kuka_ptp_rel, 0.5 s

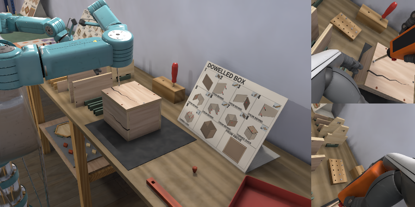R joints 94 20 -79 92 60 -76 49, 546 -17 311, 5 -1 -100, 92 38 4, 34, tips 25 21 124, 20 72 125, 4 69 124. L joints 80 47 -82 117 72 -51 127, 453 35 255, -10 -90 -43, -71 -24 66, 96, tips 15 12 123, 21 -106 124, 4 -106 125. Torso joints 402. Base. Camera -194 -1027 739, 61 63 -48, 72 -69 1

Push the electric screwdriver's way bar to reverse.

R: PTP_REL {A1 0.18, A2 -0.08, A3 0.14, A4 -0.10, A5 0.18, A6 -0.17, A7 -0.09}
R: GRIP(18.7)
L: GRIP(95.9)
